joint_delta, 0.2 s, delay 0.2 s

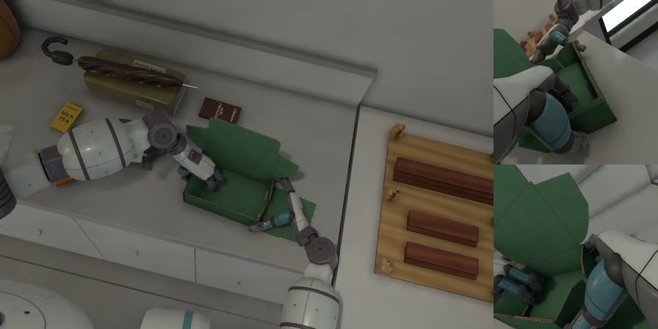R joints -5 25 16 96 97 -50 -1, 535 -356 40, 24 89 -38, 97 -25 1, 119, tips 21 -32 142, 30 146 142, 5 143 146. L joints 61 17 -74 81 83 -60 -51, 579 -166 29, -2 -3 -100, 22 97 -3, 43, tips 21 -25 153, 30 -87 155, 5 -90 154. Torso joints 560. Base. Camera 31 -229 1342, 43 -5 -90, 7 -99 9

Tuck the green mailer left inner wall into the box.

R502502497499500496501500t500512504i500494504m500491503 L499501501501501501498495t500493499i500501500m500501500 B500500500
